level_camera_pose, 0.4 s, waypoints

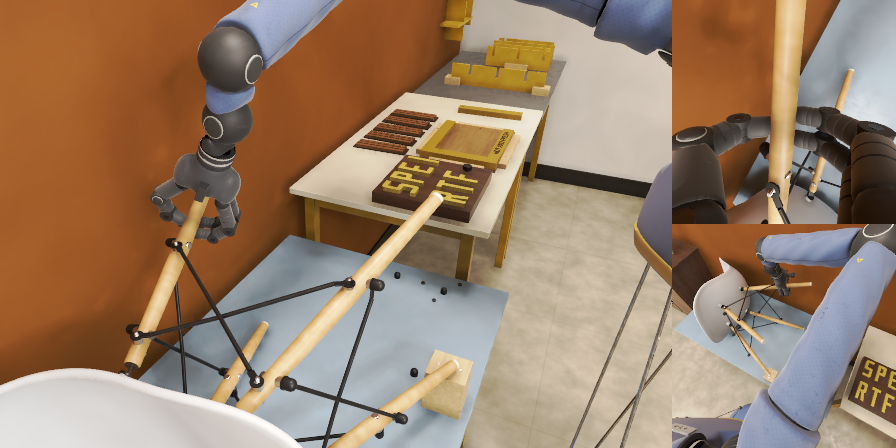R -271 512 842, -40 88 25, 91 41 0, 20, tips 0 -23 158, 15 19 160, -15 20 160. Base. Camera 889, 0 51 86, 100 0 0
R432628461460588525591541500020t500500500i500500500m500500500 B500500500

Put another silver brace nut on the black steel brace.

R432628459460588525591541501005t500514494i500489494m500489494
